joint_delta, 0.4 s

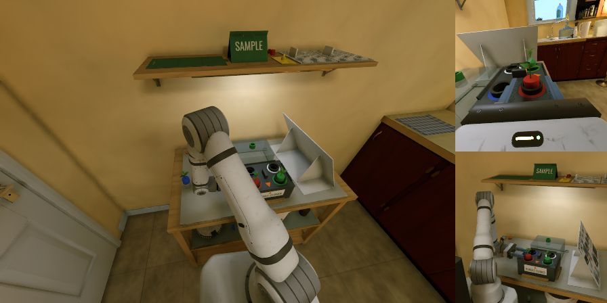R joints -31 47 122 -64 90 -9, 445 -2 153, 9 -99 -8, -100 -9 -1, 56. Torso joints 533. Base. Camera 6 143 750, 73 -7 -68, -10 -100 0

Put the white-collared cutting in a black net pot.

R446402495583449419500 B500500500
